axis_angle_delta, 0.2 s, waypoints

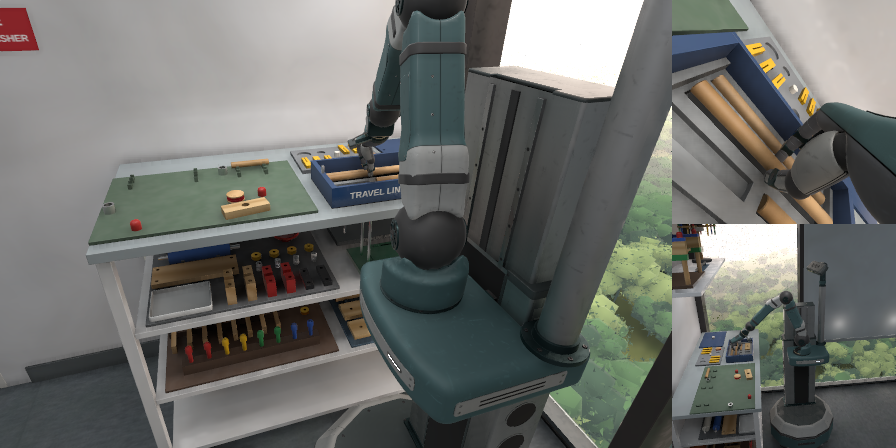R -47 -508 35, -19 -7 -98, 1 -100 7, 4, tips 16 33 124, 16 60 125, 7 45 63. Base. Camera 371 484 460, -27 -83 -49, -95 31 1

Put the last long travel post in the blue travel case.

position: 0.0 0.0 -0.3; rotation: 0.08 0.58 -0.81 0.3; gripper: 0.0; thumb: 0.1 1.1 -0.3; index: 0.2 -1.2 -0.4; middle: 0.0 0.0 0.0
base: -0.1 0.0 -0.1
